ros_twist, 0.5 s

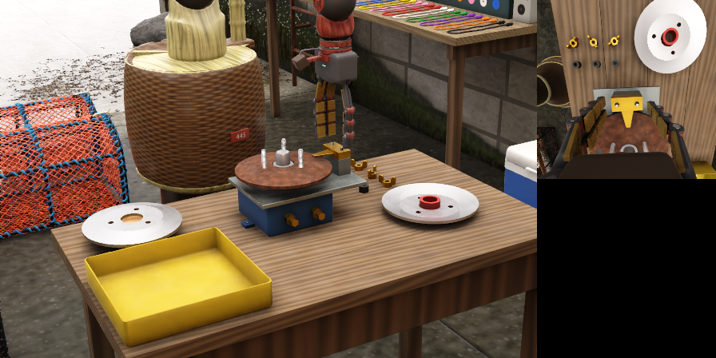R 675 -111 160, 0 0 -100, 97 -25 0, 78. Base. Camera 1846 -1271 727, -71 59 -37, 65 76 -4

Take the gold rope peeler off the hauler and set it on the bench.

twist: {linear: {x: 0.002, y: 0.000, z: -0.038}, angular: {x: 0.00, y: 0.00, z: 0.00}}
gripper: {position: 0.078}
cmd_vel: {linear: {x: 0.000, y: 0.000}, angular: {z: 0.000}}
